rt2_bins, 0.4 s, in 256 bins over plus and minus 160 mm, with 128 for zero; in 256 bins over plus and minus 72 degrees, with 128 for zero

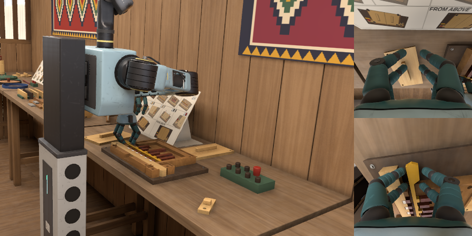R 223 116 847, 1 -6 -100, 99 -12 2, 31, tips 18 -22 130, 19 25 131, -19 22 130, -19 -19 130. L 383 298 935, 0 0 -100, -1 -100 0, 25, tips 19 21 131, 19 -21 131, -19 -20 131, -19 21 132. Base. Camera -548 -1253 1313, 59 78 -22, 80 -59 6

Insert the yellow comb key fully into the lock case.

0 134 125 153 128 128 125 163 128 126 128 128 128 128 128 131 129 128 124 128 127 128 128 128 128 128 199 128 128 128 128 128 128 128 128 128 128 128 128 128 128 128
